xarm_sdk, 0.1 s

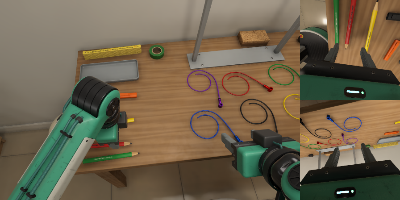R 391 120 178, 64 0 -77, 0 100 0, 59. L 471 424 75, 0 0 -100, 100 -5 0, 60. Camera 264 332 617, 49 -3 -87, -10 -99 -2
right.set_servo_cartesian([391.1, 120.4, 177.6, -179.8, 39.8, -179.8])
right.set_gripper_position(457)
left.set_servo_cartesian([470.7, 424.3, 74.8, 179.7, 0.2, 87.2])
left.set_gripper_position(463)

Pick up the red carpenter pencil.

right.set_servo_cartesian([391.1, 120.4, 178.0, -179.8, 39.8, -179.8])
left.set_servo_cartesian([470.7, 424.7, 74.5, 179.7, 0.2, 87.2])
left.set_gripper_position(309)
